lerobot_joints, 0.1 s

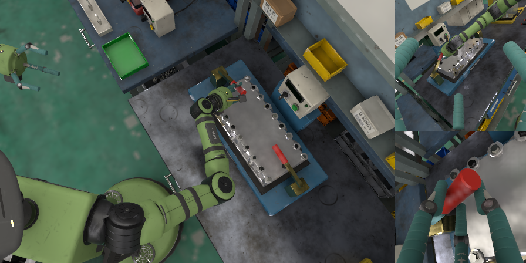R joints 39 46 -51 85 1 -65 -90, 635 -420 209, 69 -50 -53, -65 -75 -14, 36. L joints 36 46 -9 109 -48 75 -38, 417 124 529, -4 -100 -7, -99 3 13, 102. Torso joints 873. Camera 134 -382 1279, 27 7 -96, 23 -97 -1
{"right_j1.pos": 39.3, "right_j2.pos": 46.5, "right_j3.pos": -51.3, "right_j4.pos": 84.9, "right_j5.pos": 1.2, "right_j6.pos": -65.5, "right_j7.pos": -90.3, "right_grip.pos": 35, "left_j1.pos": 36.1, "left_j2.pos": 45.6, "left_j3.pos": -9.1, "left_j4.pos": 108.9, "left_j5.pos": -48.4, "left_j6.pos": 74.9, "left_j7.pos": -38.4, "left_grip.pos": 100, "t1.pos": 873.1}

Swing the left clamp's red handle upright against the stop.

{"right_j1.pos": 44.0, "right_j2.pos": 46.4, "right_j3.pos": -55.2, "right_j4.pos": 83.8, "right_j5.pos": 1.3, "right_j6.pos": -64.8, "right_j7.pos": -101.5, "right_grip.pos": 32, "left_j1.pos": 36.7, "left_j2.pos": 45.3, "left_j3.pos": -9.7, "left_j4.pos": 108.1, "left_j5.pos": -48.7, "left_j6.pos": 75.1, "left_j7.pos": -38.5, "left_grip.pos": 100, "t1.pos": 873.0}
